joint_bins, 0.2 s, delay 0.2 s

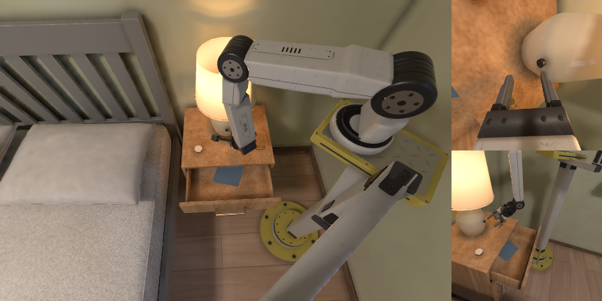R joints -20 91 103 38 -56 120, 481 35 656, 65 -30 -70, 46 -57 68, 45. Camera 154 431 1429, 33 -37 -87, -74 -67 0

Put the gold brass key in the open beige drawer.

162 128 145 75 122 137 170
